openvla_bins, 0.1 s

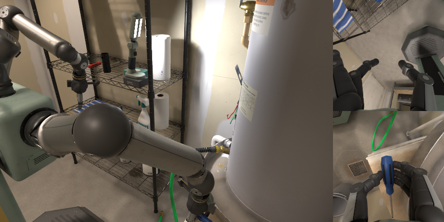R 116 369 778, 8 72 69, 68 -54 49, 18, tips 0 -19 144, 23 16 146, 0 17 146, -23 17 146. L -447 -45 1104, -25 74 62, 35 67 -66, 45, tips 0 33 145, 23 -103 129, 0 -30 146, -23 -101 131. Camera 1355, 0 -88 -48

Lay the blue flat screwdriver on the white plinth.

129 130 129 128 128 128 6 128 128 128 128 128 128 128 128 128 128 128 128 128 128 128 128 128 128 92 128 128 128 128 128 128 128 128 128 128 128 128
